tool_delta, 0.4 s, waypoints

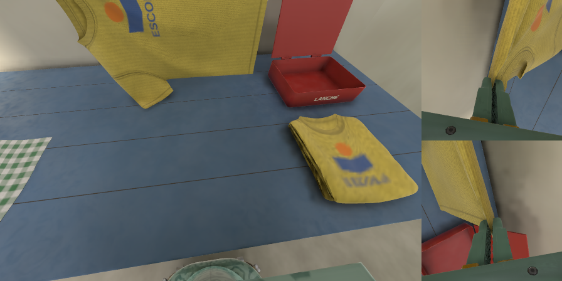R 129 34 491, -9 79 61, -11 -62 78, 5. L -321 33 433, -8 78 62, 10 63 -77, 3. Base. Head -7 54. Camera 352, 0 81 58, 100 0 0

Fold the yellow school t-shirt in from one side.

R500559479481500500502 L500440479519500500497 B500500500 E500499
